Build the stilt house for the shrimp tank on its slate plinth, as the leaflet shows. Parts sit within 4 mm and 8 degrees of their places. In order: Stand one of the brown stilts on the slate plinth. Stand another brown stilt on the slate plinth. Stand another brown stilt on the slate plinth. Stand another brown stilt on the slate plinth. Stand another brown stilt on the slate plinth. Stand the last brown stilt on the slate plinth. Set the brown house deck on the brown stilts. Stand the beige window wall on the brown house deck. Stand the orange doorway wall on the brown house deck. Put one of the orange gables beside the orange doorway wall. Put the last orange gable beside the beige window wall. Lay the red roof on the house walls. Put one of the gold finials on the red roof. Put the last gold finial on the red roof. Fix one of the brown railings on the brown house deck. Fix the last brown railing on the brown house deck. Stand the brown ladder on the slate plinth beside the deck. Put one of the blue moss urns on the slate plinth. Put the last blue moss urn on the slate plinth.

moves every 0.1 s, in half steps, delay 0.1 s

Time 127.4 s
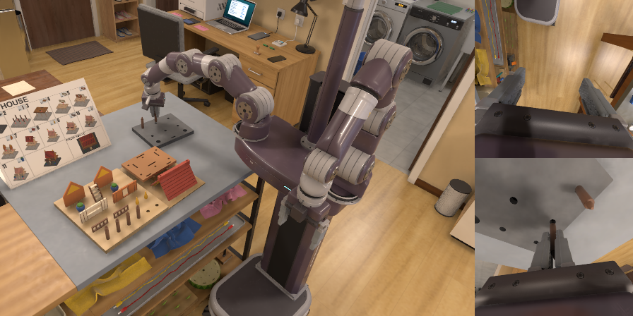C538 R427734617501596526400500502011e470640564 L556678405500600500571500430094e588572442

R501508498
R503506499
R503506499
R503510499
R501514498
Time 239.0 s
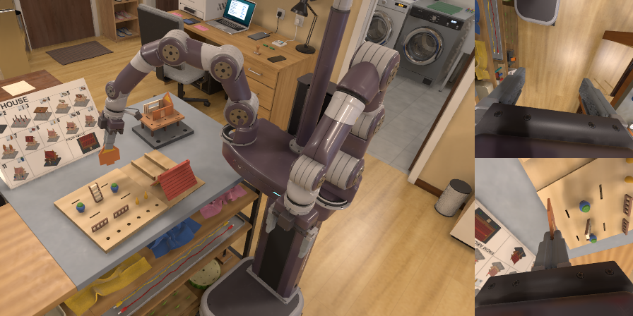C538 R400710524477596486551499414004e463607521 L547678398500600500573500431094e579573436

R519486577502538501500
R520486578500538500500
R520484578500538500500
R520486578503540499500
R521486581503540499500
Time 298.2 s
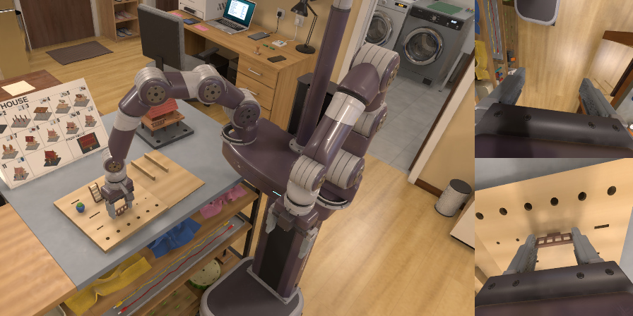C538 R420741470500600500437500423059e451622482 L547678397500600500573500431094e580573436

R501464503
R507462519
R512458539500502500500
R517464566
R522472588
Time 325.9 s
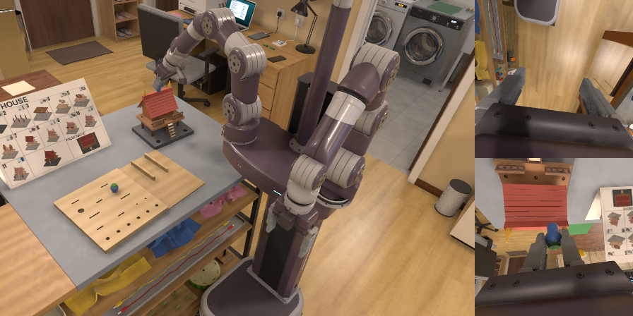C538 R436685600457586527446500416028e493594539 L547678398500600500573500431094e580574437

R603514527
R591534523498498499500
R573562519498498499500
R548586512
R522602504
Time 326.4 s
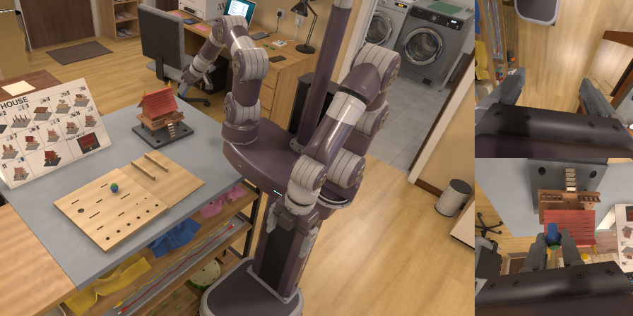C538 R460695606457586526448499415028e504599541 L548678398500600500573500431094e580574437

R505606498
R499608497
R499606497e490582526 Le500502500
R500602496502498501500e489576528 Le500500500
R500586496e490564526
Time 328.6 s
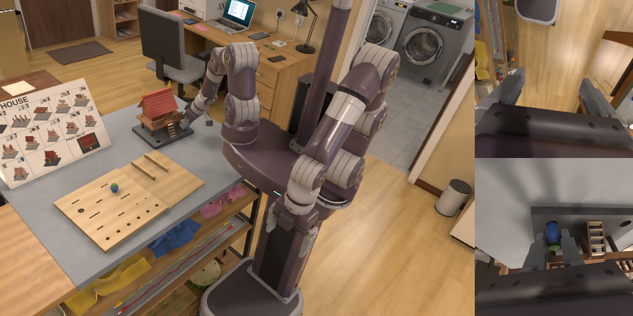C538 R462739607457587525448499414028e500631555 L547678398500600500573500431094e580574437

R501508498
R501514498
R501518498
R501512498
hold
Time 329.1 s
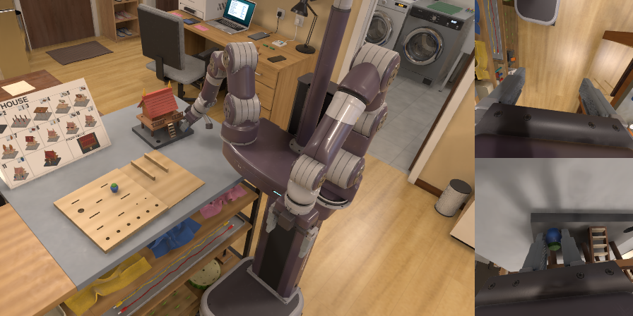C538 R462742607457587525448499414028e500634556 L547678398500600500573500431094e580574437

hold
hold
R501500498500502500511
hold
hold
hold
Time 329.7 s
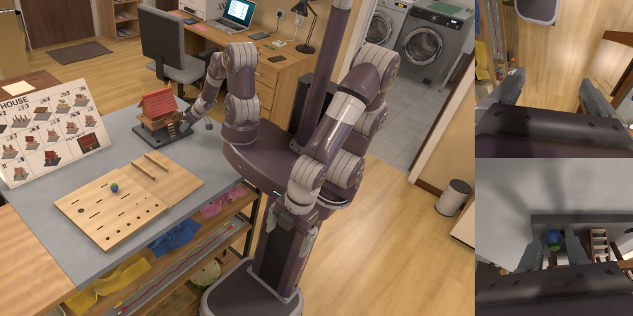C538 R462743607457587526448500415039e500635555 L547678398500600500573500431094e580574437

R501496498
R501484498
R501470498
R499456497
R501448494499498497500e496448503 Le500502500
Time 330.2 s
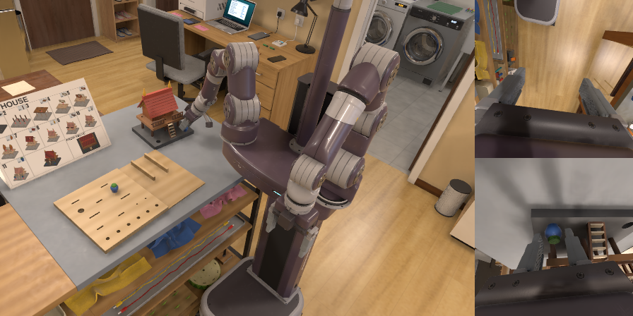C538 R462737607457587526448500415039e500630554 L547678398500600500573500431094e580574437

R505448480492498494500
R507456466485496490500
R511480448478494485500
R516504434475492479500
R518516429472492476500
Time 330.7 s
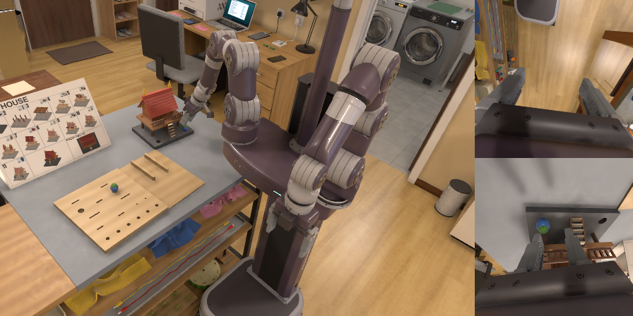C538 R465729596467594511451493413039e497615558 L547678398500600500573500431094e580574437

R518518429473492474500
R517518435481490471500
R512516446490488471500
R500510462503484470500
R483506476514482476500
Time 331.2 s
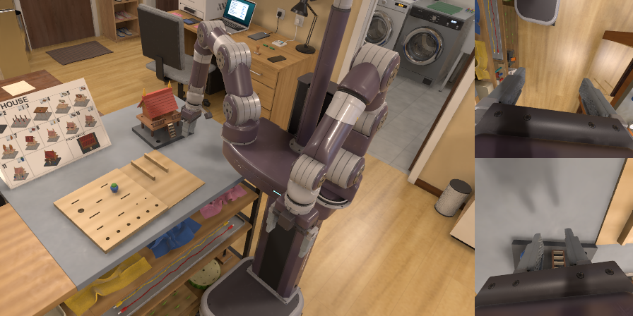C538 R467734582492600497458494410039e484611563 L547678398500600500573500431094e580574437

R448502473518480491500
R417500461515478505500
R406496451513476510500
R409496446511476514500
R411494440510476516500
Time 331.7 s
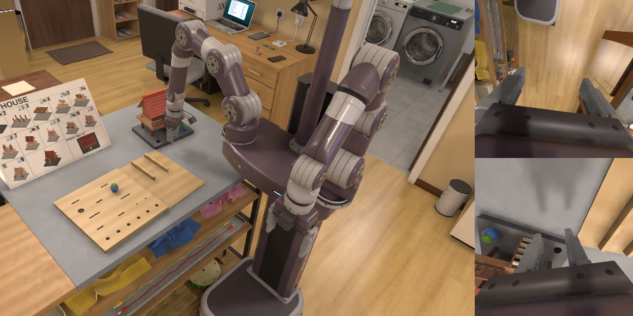C538 R449734573491599509475506403039e471611554 L547678398500600500573500431094e580574437

R413494432508476515500e478508430 Le500498500
R416492425508476515500
R421490420508476517500
R425488416506476516500
R430488409503476517500
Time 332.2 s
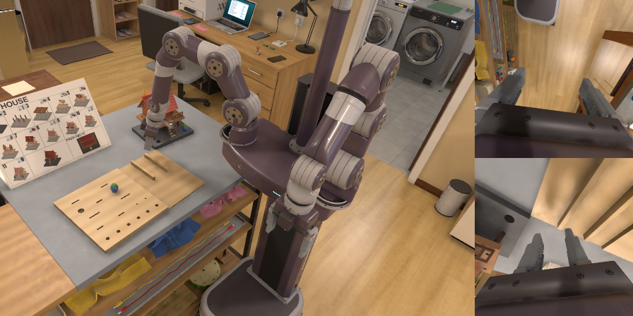C538 R427733554475596513496512401039e463612538 L547678398500600500573500431094e580574437

R441490405501476516500
R446490404501478516500
R457490404495480515500
R467490407489480515500
R472488400485480513500
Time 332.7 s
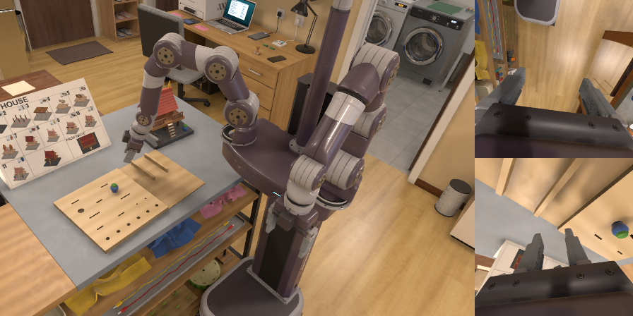C538 R411730527459591504517512402039e458612520 L547678397500600500573500431094e580574437

R479488395483480512500
R485492391482478509500
R494498395483478508500
R497508421486484507500
R502522459490492502500
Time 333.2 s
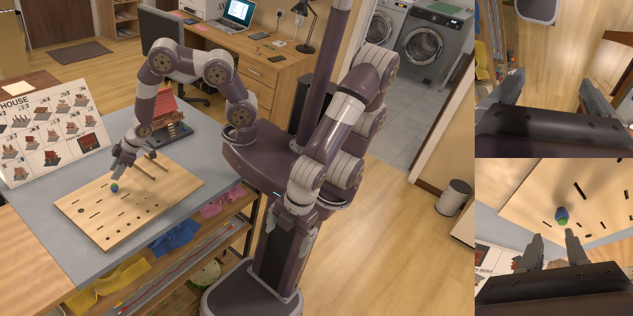C538 R407730500453587484534501406039e454613509 L547678397500600500573500431094e580574437

R502520486
R501508498
R502500501499500502500
hold
hold
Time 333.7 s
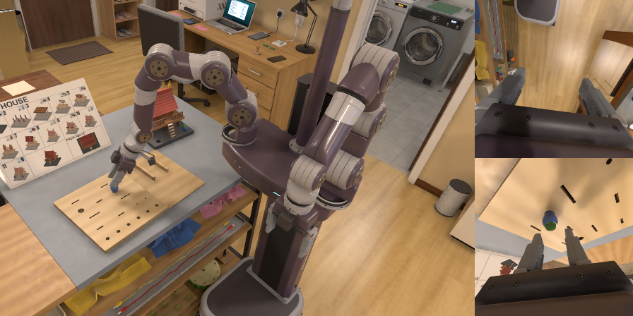C538 R406733497453586481535498406039e453616508 L547678398500600500573500431094e580574437

hold
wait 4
R505498503
hold
hold
hold
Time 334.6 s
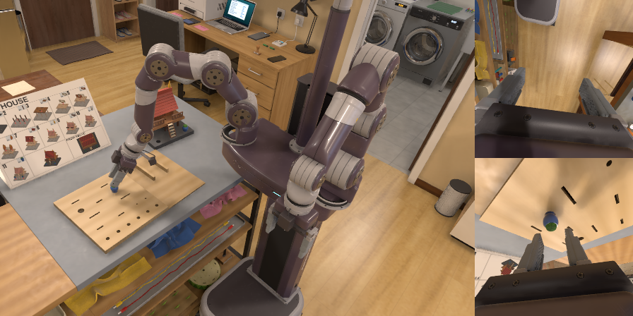C538 R407733498453586481535499406039e453616509 L547678397500600500573500431094e580574437

R502508501500500500505
R502520501
R501530503502500501500
R499536502
R502530501
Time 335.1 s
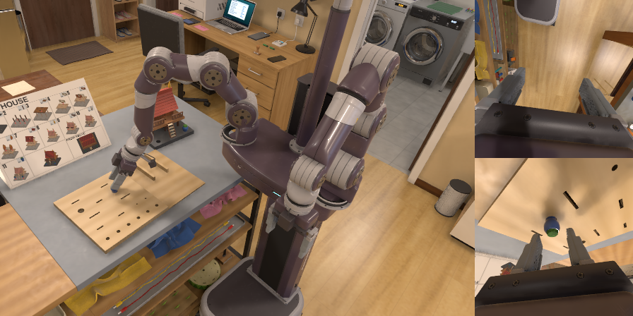C538 R407737498453586482535499406044e452620509 L547678397500600500573500431094e580574437

R503518499
R502508501
hold
hold
hold
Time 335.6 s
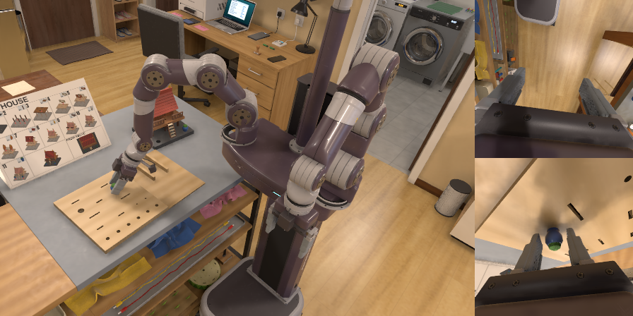C538 R406742498453586482535499406044e450625509 L547678397500600500573500431094e580574437

hold
hold
R502496496
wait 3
R502498501500500500460
R502498501500500500460
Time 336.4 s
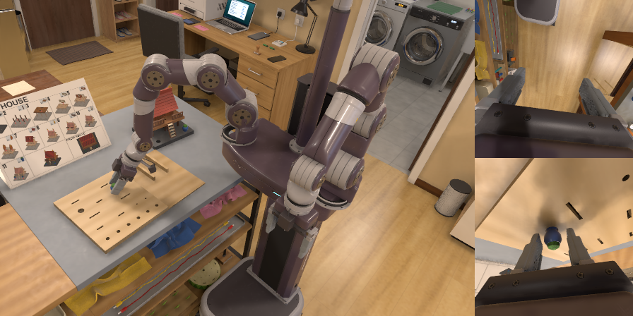C538 R406742498453586482535499406043e450625508 L547678397500600500573500431094e580574437

R502498501500500500471
hold
R502496501
R502488501
R503480499
R503472499
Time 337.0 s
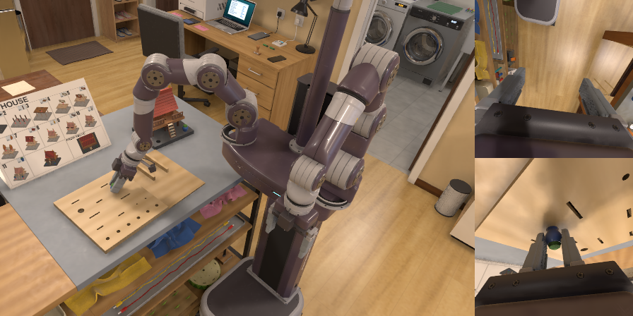C538 R406741498453586482535499406028e450624508 L547678397500600500573500431094e580574437

R502466501
R502466501
R506464512499504502500
R512462530499508502500
R520466556500518500500
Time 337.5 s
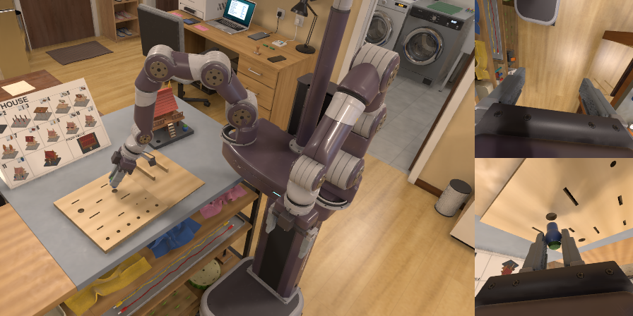C538 R407733499452586482534499406028e453616509 L547678397500600500573500431094e580574437

R529478583500528500500
R535490599500532500500
R535496603501532498500
R534498605501534498500
R535498603502534501500
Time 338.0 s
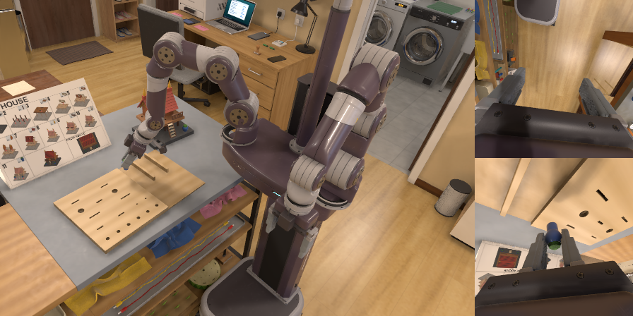C538 R414728521449586493511498401028e459611521 L547678398500600500573500431094e580574437

R537500604502532501500
R537500604503532499500
R539500605501532498500
R537500604501532498500
R537502604502534501500
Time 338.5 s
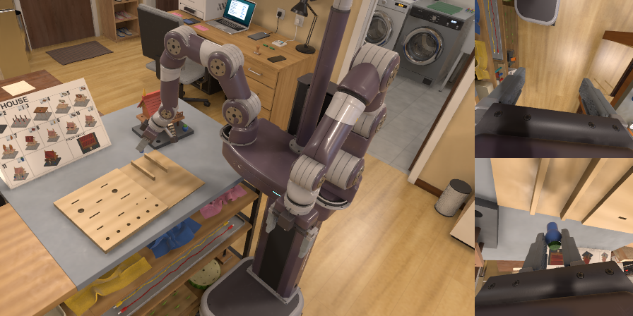C538 R425728552450586510478498402028e467611540 L547678398500600500573500431094e580574437

R537502604502534501500
R535510599503532499500
R534520591501530498500
R526528570501524498500
R514532535
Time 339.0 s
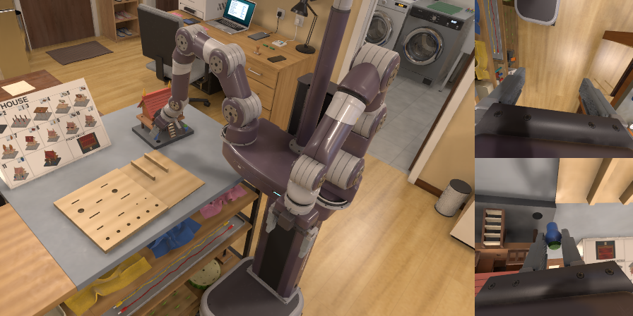C538 R434732578455586523451498413028e473615553 L547678398500600500573500431094e580574437

R505526509502504501500
R501512498502502501500
hold
hold
hold
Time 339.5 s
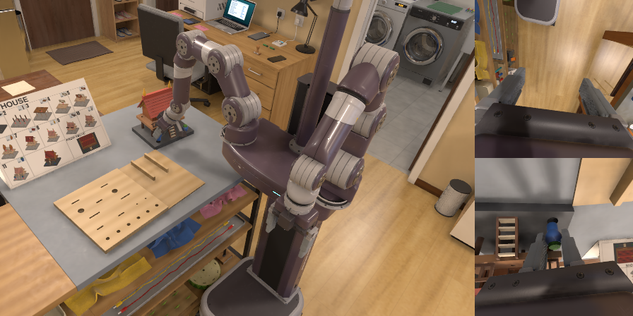C538 R435736581456586526448499414028e472619554 L547678398500600500573500431094e580574437

R501502498497500501500
R499508497496500500500
R499508497
R501506498
R501506498
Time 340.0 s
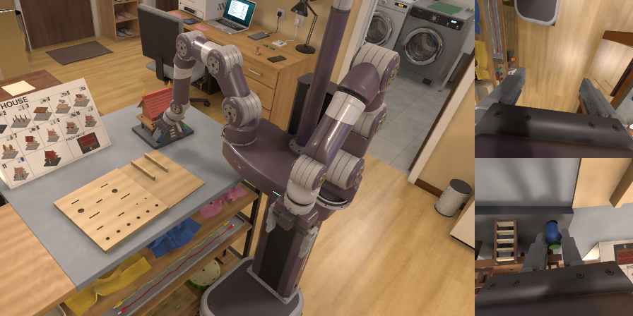C538 R435738581456587524448497414028e471620555 L547678398500600500573500431094e580574437

R501510498
R501516498
R503518499
R503510499
hold
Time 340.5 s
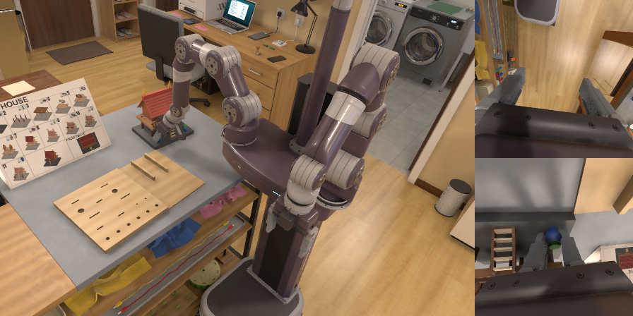C538 R435742581456587524448497414028e470624556 L547678398500600500573500431094e580574437

hold
hold
hold
R501498498500500500511
hold
hold
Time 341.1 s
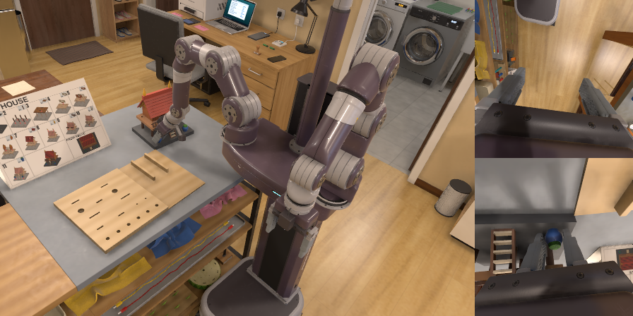C538 R435742581456586524448497414039e470624556 L547678398500600500573500431094e580574437

R503498499
R501492498
R501480498
R501464498
R503450499
R504442486
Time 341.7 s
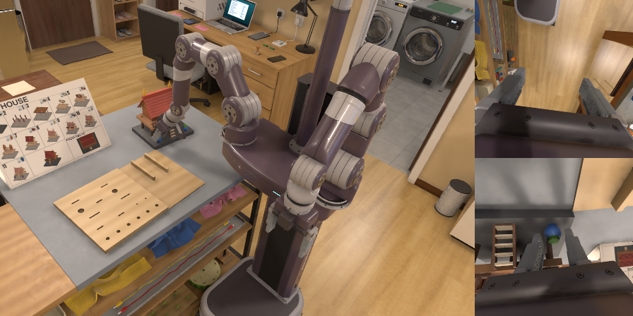C538 R435738581456586524448498414039e471621555 L547678398500600500573500431094e580574437

R511440463
R513444440
R515450421
R514462425
R509474444
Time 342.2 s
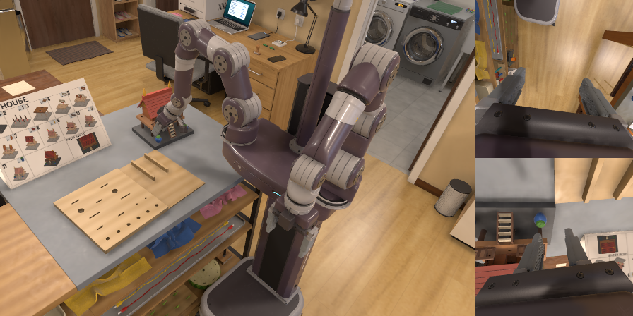C538 R438722567456586524448498415039e475604541 L547678398500600500573500431094e580574437

R505486467
hold
R501498498
hold
hold
